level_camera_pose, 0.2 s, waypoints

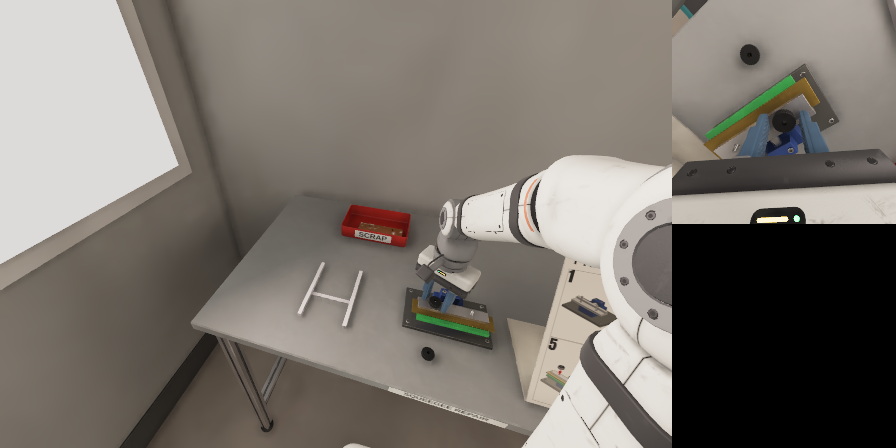R 225 502 379, 0 100 -1, -69 0 72, 36. Camera 590, 0 60 80, 100 0 0
R556625345500600499431500572036

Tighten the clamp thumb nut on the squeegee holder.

R556625345500600499431500573036
